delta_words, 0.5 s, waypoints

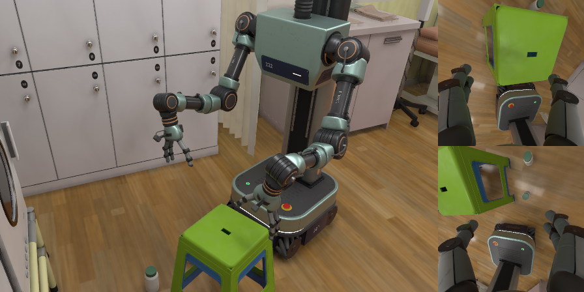R -133 831 1231, 21 95 -22, -67 30 68, 115, tips 0 -67 146, 12 65 147, -12 65 147. L 139 836 912, -22 96 18, -73 -29 62, 126, tips 0 75 146, 12 -74 147, -12 -74 146. Camera 1391, 1 53 85, 100 -3 0

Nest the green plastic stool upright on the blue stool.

R right 0 close 1t500500500i500500500m500500500 L down 2 near 1t500501500i500501500m500501500
